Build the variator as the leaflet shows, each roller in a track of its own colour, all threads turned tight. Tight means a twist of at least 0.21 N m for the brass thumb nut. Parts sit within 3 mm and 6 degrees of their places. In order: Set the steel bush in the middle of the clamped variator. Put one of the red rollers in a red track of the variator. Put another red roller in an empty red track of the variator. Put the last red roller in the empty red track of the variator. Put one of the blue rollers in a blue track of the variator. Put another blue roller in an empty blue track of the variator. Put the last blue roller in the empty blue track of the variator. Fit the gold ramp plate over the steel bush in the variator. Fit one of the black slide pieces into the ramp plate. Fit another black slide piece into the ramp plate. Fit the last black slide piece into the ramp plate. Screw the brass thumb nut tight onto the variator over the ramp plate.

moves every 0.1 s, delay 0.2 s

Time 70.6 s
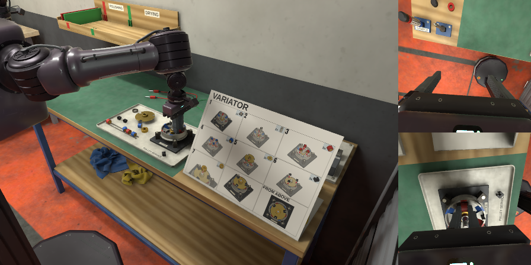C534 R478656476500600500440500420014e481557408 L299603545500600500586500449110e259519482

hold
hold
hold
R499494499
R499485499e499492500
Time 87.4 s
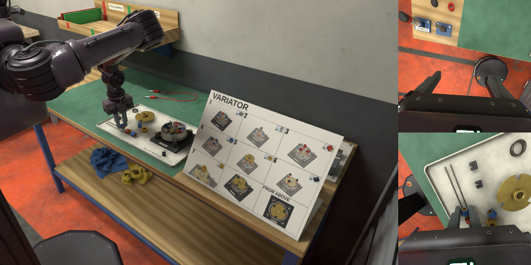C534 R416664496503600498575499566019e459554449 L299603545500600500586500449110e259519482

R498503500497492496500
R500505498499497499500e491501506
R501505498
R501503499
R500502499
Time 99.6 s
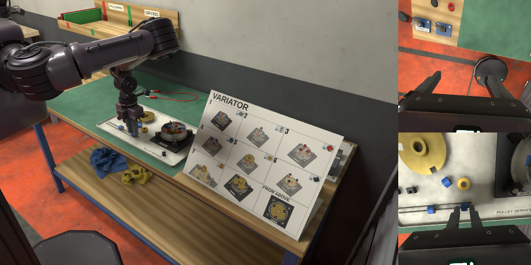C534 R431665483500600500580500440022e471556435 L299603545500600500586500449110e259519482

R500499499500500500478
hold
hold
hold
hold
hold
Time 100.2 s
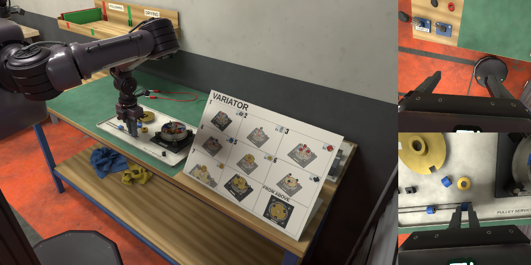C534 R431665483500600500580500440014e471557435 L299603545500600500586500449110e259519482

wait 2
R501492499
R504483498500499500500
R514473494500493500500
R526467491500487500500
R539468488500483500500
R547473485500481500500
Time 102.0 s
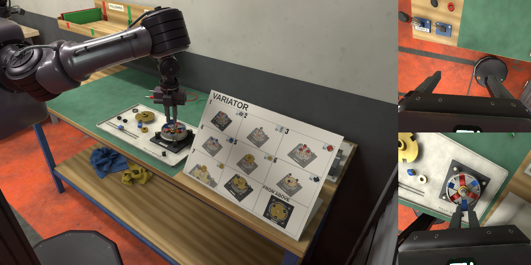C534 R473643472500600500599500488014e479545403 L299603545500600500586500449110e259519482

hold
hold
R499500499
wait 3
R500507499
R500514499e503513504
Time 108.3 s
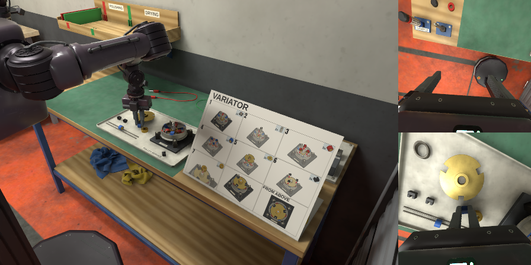C534 R435665502500600499599500484014e465561444 L299603545500600500586500449110e259519482

R529462485499526500500
R541465480500531500500
R549473477500534500500e517487465
R553481475500535500500e513487467
R554486475500534500500e512493467
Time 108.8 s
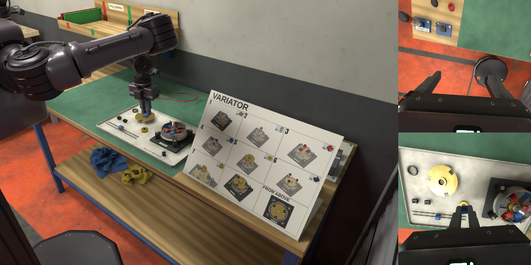C534 R447649497500600500588500452014e472553432 L299603545500600500586500449110e259519482

R550491476499531500500
R545494479499526500500
R533499484500516499500
R520502489500507499500
R509502494
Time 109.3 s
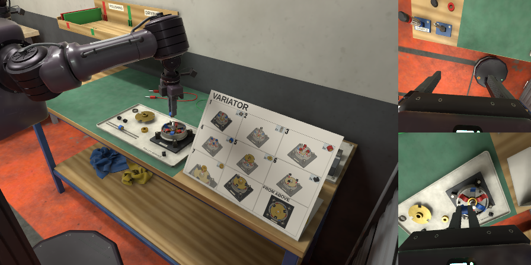C534 R475642485499600500544500410014e479551415 L299603545500600500586500449110e259519482

hold
R500500499
hold
R500501499
R500506500
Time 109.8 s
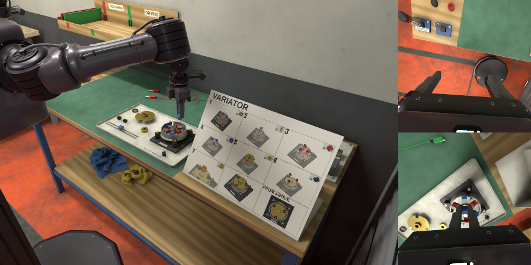C534 R480643482500600499539499408014e479551412 L299603545500600500586500449110e259519482

R500513500
R500518500
R499520499
R499517498
R500513498
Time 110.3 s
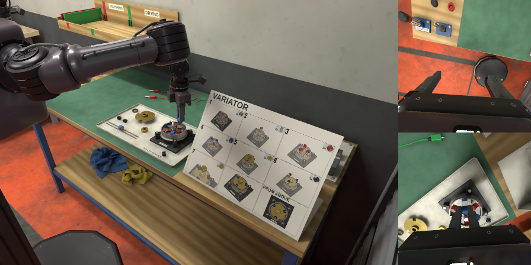C534 R480648483500600499539499408014e480554413 L299603545500600500586500449110e259519482

R500510499
R500509499
R500505499
hold
hold
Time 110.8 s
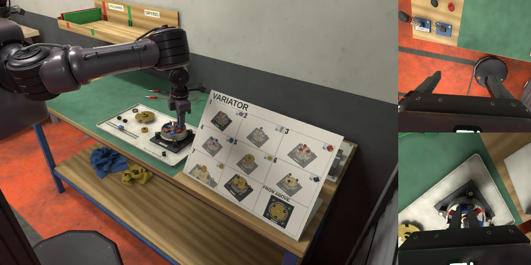C534 R480656482500600499539499408014e480557415 L299603545500600500586500449110e259519482

hold
R500499499500500500510
R500499499500500500503
hold
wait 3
R500498499
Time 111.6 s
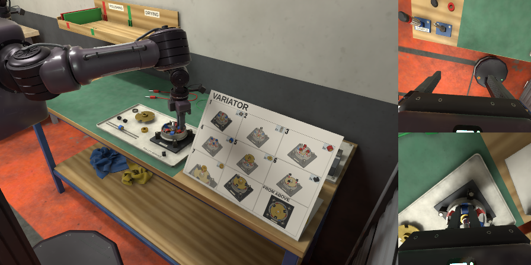C534 R480656483500600499539499408017e480557415 L299603545500600500586500449110e259519482

R500490499
R500480499e499490499
R499474498e499488497
R495475499500499500505e498488500
R480483503500496500500
R464492507500493500500
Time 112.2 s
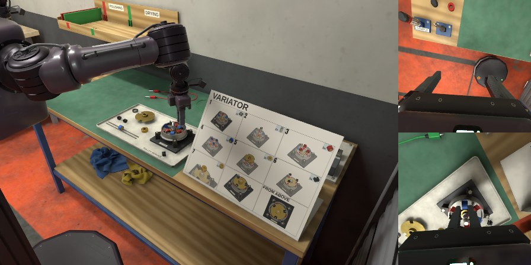C534 R480649482500600500539500408017e480554413 L299603545500600500586500449110e259519482

R449500510500489500500
R440506512500486500500
R436510513500484500500
R436512512500483501500e485501537
R437514512500484501500
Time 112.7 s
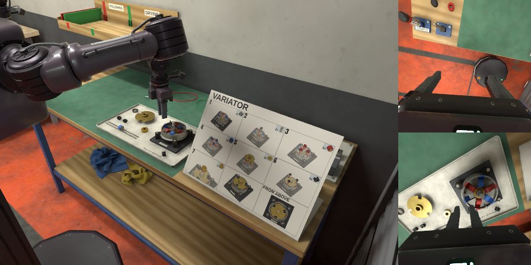C534 R459646487501600500553499415022e477552420 L299603545500600500586500449110e259519482

R439516511500484500500
R444517510500486500500
R453516509501489501500
R468514506501493501500
R482511502
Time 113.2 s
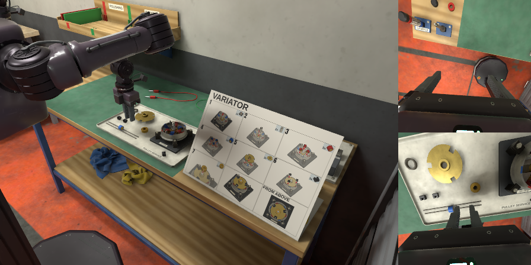C534 R425654494501600499576499435022e466555441 L299603545500600500586500449110e259519482

R493506500
hold
R500499499500500500500
R500499499
R500500499
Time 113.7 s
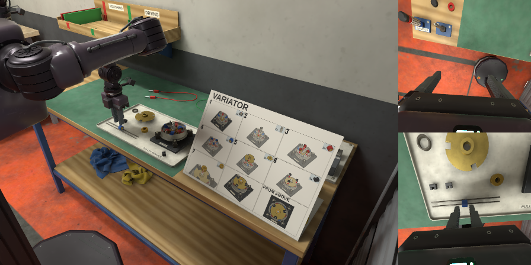C534 R415659496500600500580500440022e461559448 L299603545500600500586500449110e259519482

R501506498
R501511498500501500500
R501512498
R500510499
R500506499
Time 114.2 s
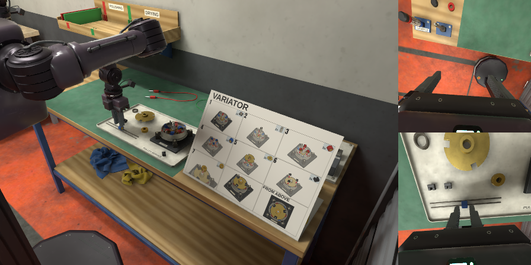C534 R415662496500600499580499440022e461560448 L299603545500600500586500449110e259519482

hold
hold
R500499499500500500478
hold
hold
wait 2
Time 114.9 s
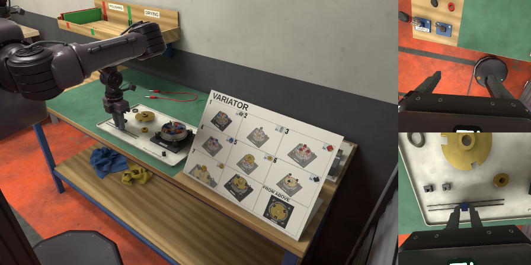C534 R415665496500600499579499439022e461562449 L299603545500600500586500449110e259519482

hold
hold
hold
R501490498501501500500e500492499
R505479497501505500500
R515470495500518500500
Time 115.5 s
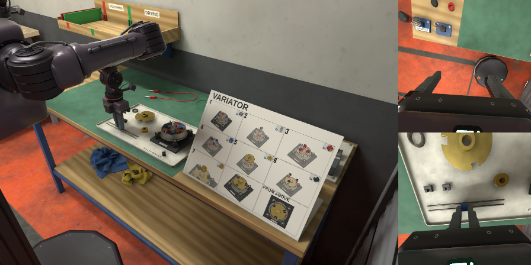C534 R415665496500600499579499439014e461562449 L299603545500600500586500449110e259519482

R526466493500532500500e517486478
R537470490500539500500e517481474
R543476489499541501500e517483471
R546481488499542500500e515484470
R548485488500542500500e514489469
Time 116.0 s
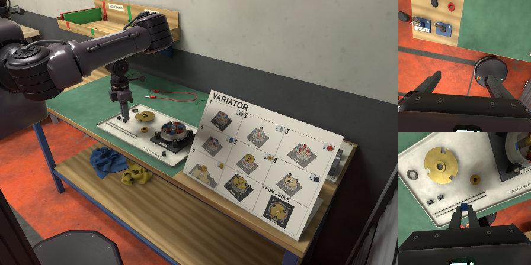C534 R426650493500600500547500412014e468553439 L299603545500600500586500449110e259518482

R549488488500542500500e513497471
R549492487500542500500e512501472
R546495487500538499500e508499478
R542497489500532499500e504496484
R532500492500520500500e502498491
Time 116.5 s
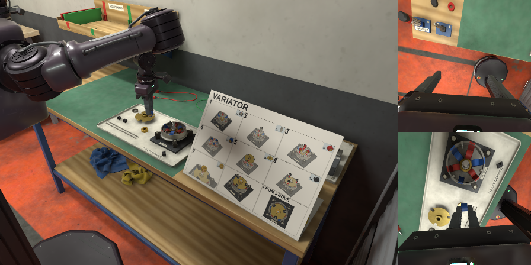C534 R452642487499600500469500405014e476549421 L299603545500600500586500449110e259519482

R521502494500509500500
R510502497
hold
hold
hold
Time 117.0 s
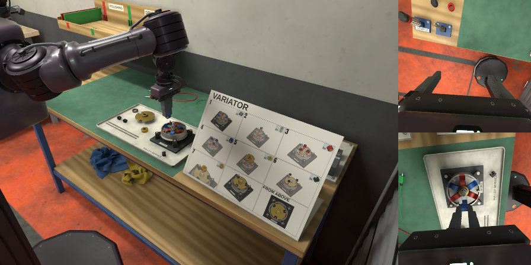C534 R467643484499600500439500421014e478548415 L299603545500600500586500449110e259519482

R499506498
R499514497
R499519497
R500520498
R500517499
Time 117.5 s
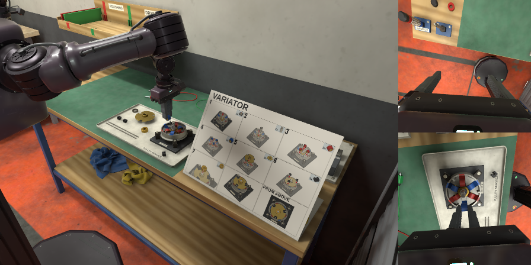C534 R467646484500600500440500420014e478550415 L299603545500600500586500449110e259519482

R500513500
R500510499
R500509499
hold
R500501499
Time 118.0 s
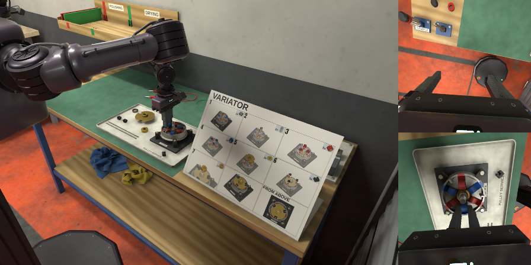C534 R467654484500600500440500420014e478554417 L299603545500600500586500449110e259519482

hold
hold
hold
R500499498500500500510
R500499498500500500503
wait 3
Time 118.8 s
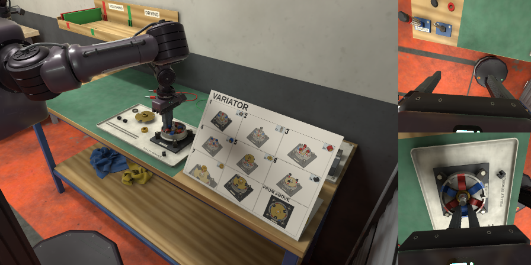C534 R467656484500600500440500420014e478554418 L299603545500600500586500449110e259519482

hold
R500499499
R500490499
R500481499
R499476499
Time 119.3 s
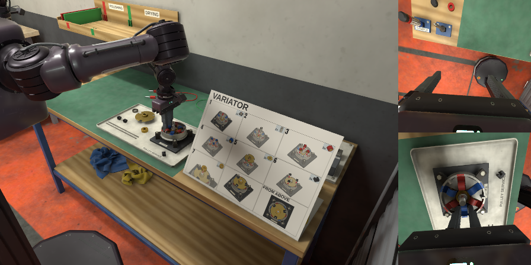C534 R467656483500600500440500420017e479554418 L299603545500600500586500449110e259519482

R498476501500499500522e497487501
R490484510500495500500
R481494522500488500500
R472503534500479500500
R466508541500471500500
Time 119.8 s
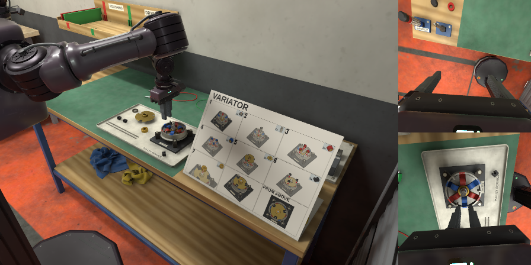C534 R465645485500600500442500418017e477549418 L299603545500600500586500449110e259519482

R462512543500468500500
R463515543500468500500e467503550
R467516538501471500500
R472516532501476500500
R481515521501485500500
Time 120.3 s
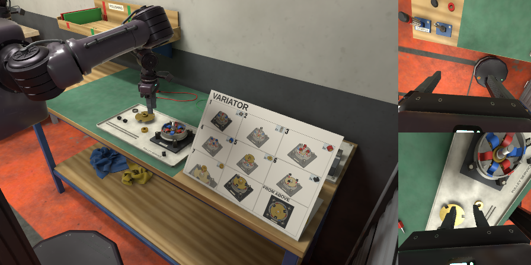C534 R447651508500600499491499400039e464550442 L299603545500600500586500449110e259519482

R490512512501494500500
R497506505501498500500
hold
hold
R500499498
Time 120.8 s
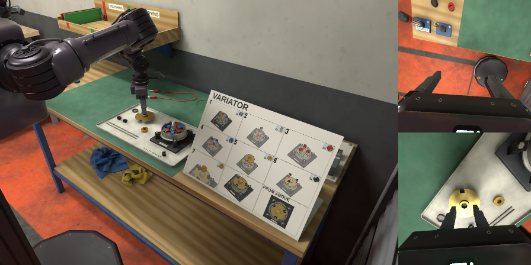C534 R437658519500600500516500401039e454554454 L299603545500600500586500449110e259519482

hold
hold
R500506499
R500512499
R500514499
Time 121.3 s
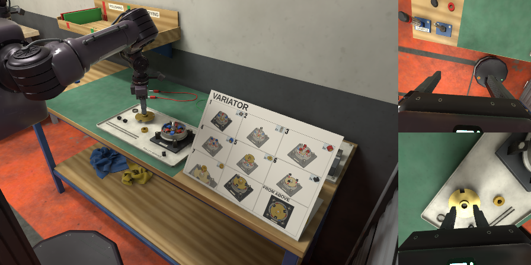C534 R437658519500600500516500401039e454554454 L299603545500600500586500449110e259519482

R500511499
R500506498
R500501498500500500500
hold
R501500499500500500461
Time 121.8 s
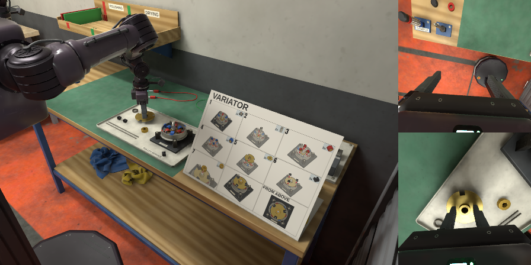C534 R437664519500600500516500401039e454558455 L299603545500600500586500449110e259519482

R501500499
hold
hold
hold
hold
hold
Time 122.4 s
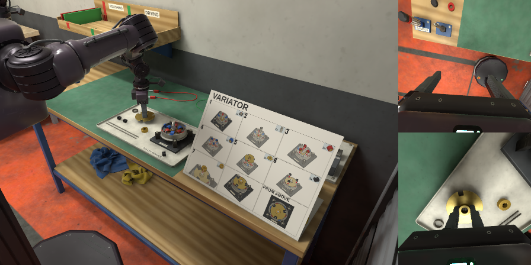C534 R437664519500600500516500401025e453558455 L299603545500600500586500449110e259519482

hold
hold
R500499498
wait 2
R501490498
R503481495500501500500
R512474485500504500500
R523471472500507500500
R535471461500510500500e530479462
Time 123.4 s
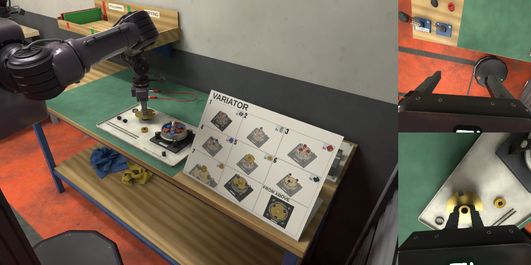C534 R438659518500600500515500401025e455556454 L299603545500600500586500449110e259519482

R541474454500512501500e530482456
R543478451500513501500e528487452
R542481450499513500500
R540487453499512500500
R536493459499510500500
